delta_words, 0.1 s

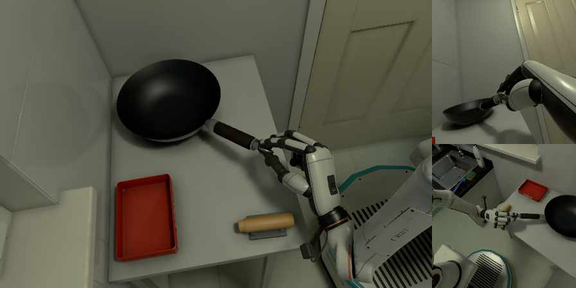R 66 677 417, -72 28 64, 30 -71 64, 0, tips 22 62 175, 32 78 179, 7 74 176, -14 58 83, -30 58 75. Base. Camera 1611, -7 84 54, 100 8 0

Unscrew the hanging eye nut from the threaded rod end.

R left 1 near 2 tipaway 18 ccw 8 tipright 15t504529487i496480492m500487493r499501498l500501497
